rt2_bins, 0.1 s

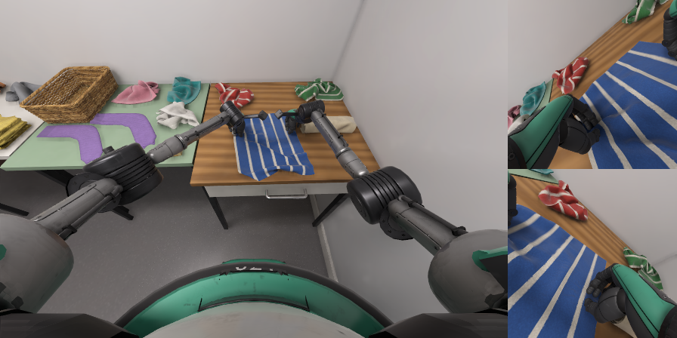R 685 -161 814, 4 0 -100, 99 10 4, 8, tips 16 37 123, 21 60 124, 4 62 125, -13 59 122, -27 61 109. L 664 58 814, 4 0 -100, -100 -5 -4, 4, tips 16 -38 122, 21 -56 124, 4 -59 124, -13 -55 122, -28 -57 109. Base. Head 0 52. Camera 104 0 1348, 57 0 -82, 0 -100 0

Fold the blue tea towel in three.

0 128 128 128 128 128 128 208 127 127 128 128 128 128 128 128 128 128 128 128 128 128 128 128 128 128 128 128 128 233 128 129 128 128 128 128 128 128 128 128 128 128 128 128 128 128 128 128 128 128
